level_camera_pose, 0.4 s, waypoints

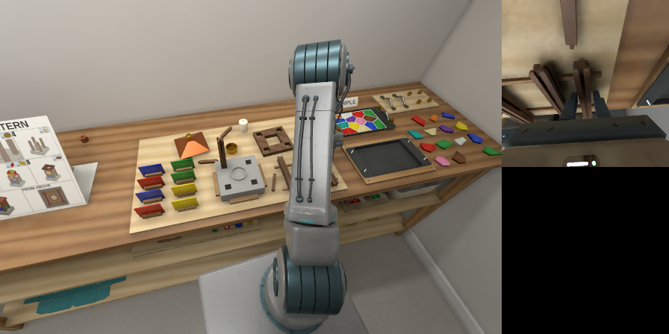R 274 650 524, 10 88 -45, 97 0 23, 29. Camera 682, 0 78 62, 100 0 0
R569662381510588455597500523029

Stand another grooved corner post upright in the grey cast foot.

R569662381510588454597500523009
